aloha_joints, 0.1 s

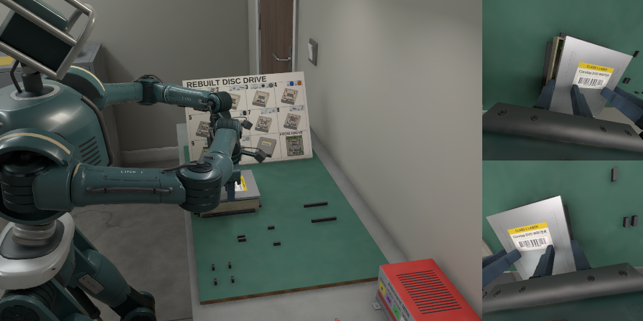R joints 83 6 -91 82 -94 76 76, 450 85 81, 1 19 -98, 1 -98 -19, 33. L joints 64 54 -68 104 -93 82 -133, 450 209 80, 0 -28 -96, 2 -96 28, 33. Torso joints 408. Base. Camera 341 -1009 762, 11 88 -47, 99 -15 -3
[1.121, 0.950, -1.191, 1.823, -1.627, 1.434, -2.316, 0.30, 1.446, 0.099, -1.595, 1.425, -1.647, 1.333, 1.319, 0.30, 0.408, 0.000, 0.000, 0.000]

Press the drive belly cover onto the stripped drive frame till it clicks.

[1.085, 0.971, -1.182, 1.814, -1.604, 1.382, -2.365, 0.27, 1.430, 0.059, -1.598, 1.393, -1.663, 1.300, 1.321, 0.27, 0.408, 0.000, 0.000, 0.000]
